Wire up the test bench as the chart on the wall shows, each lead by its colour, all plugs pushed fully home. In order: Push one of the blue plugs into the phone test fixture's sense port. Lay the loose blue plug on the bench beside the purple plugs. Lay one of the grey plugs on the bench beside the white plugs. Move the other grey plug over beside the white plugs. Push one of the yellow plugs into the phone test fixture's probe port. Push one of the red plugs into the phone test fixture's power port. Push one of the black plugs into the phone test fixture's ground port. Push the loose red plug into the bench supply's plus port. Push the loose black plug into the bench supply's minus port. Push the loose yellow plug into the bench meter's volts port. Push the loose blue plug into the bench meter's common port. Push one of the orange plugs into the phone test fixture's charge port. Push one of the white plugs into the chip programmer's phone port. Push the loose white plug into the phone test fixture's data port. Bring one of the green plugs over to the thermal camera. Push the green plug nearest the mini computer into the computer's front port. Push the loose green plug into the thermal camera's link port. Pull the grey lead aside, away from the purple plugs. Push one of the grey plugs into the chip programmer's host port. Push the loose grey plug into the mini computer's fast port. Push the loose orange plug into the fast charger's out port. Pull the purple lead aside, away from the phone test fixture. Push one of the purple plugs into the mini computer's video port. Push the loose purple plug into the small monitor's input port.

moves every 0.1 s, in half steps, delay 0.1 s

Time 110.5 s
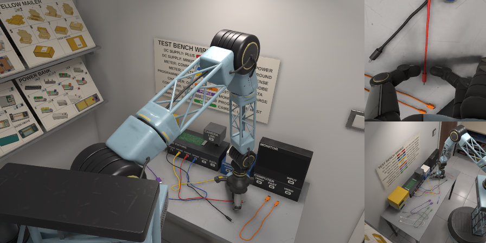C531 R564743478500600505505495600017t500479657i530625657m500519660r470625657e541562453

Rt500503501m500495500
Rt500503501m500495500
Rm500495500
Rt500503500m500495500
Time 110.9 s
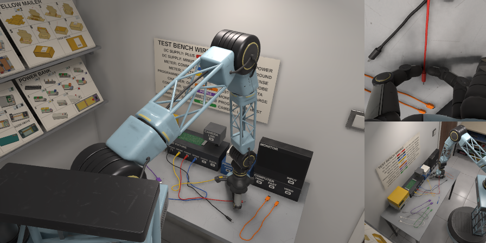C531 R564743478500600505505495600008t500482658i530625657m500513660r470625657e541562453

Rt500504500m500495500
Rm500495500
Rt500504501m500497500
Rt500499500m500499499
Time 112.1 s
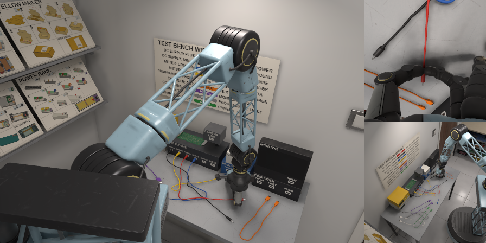C531 R564738478500600505505495600000t500486658i530615665m500506660r470613666e538556452

R500474498t500502499m500497498r500493504e490478494
R502480500i500496502r500497502
R500490500r500500501
Ri500497502r500501499
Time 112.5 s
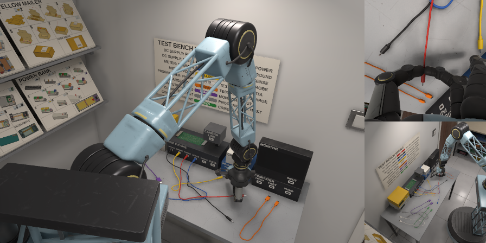C531 R564733478500600505505495600000t500486658i530609669m500507660r470606671e537553451

hold
hold
Rt500504498m500494497
Rt500506497i500497502m500491495r500497502
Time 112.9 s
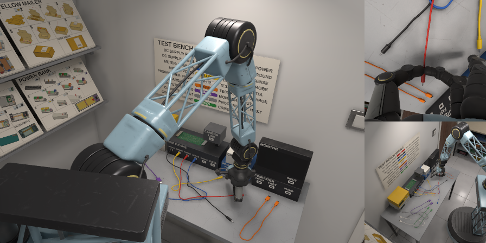C531 R564733478500600505505495600000t500486658i530607670m500507660r470606670e537553451

Ri500495503r500495503
Ri500494503m500490495r500494504
Rr500493504
Ri500495502r500493503
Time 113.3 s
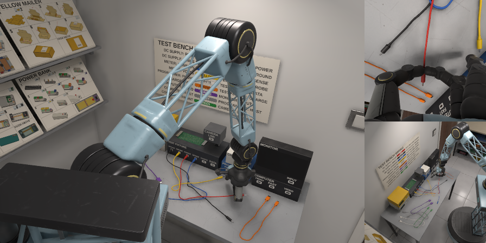C531 R564733478500600505505495600000t500486658i530601673m500506660r470600674e537553451

Ri500508495m500490494r500509495
Ri500512493r500512493
Ri500512493r500512493
Ri500512492r500512492
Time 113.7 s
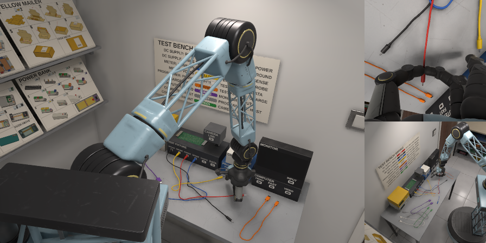C531 R564733478500600505505495600000t500486658i530609669m500506660r470607670e537553451

Ri500511491r500512492
Ri500511491r500511491
Ri500509492r500510492
Ri500505496r500507494
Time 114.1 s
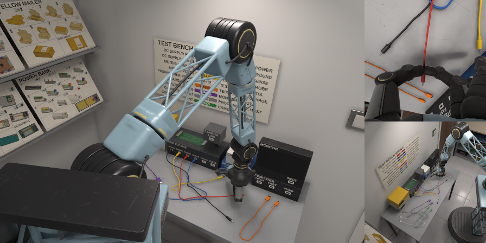C531 R564733478500600505505495600000t500486658i530622658m500506660r470621659e537553451

hold
hold
R472486503500494500500
R440472506500486498500
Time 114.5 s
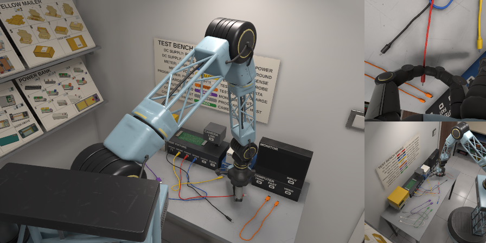C531 R562732478500600505504495600000t500486658i530625657m500506660r470625656e536552451

R404460513500478498500
R383460519500474498500
R375468527498472498500
R373476533498470498500
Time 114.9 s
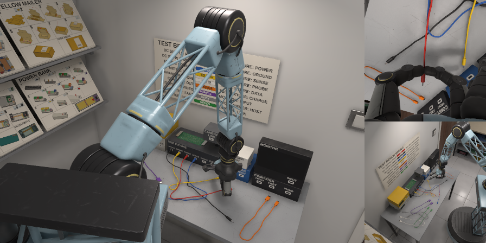C531 R541724482501600506486494599000t500486658i530625657m500506660r470625657e522542455

R371482539500470498500
R373484539500470500500
R373486539500470500500
R373486543500468498500
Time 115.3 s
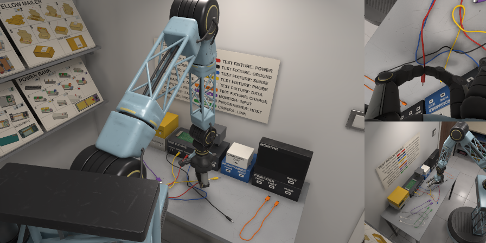C531 R515721489501600506465495594000t500486658i530625657m500506660r470625657e504538463

R375488545500468498500
R381490553500468500500
R392494571500470500500
R404500589502470498500
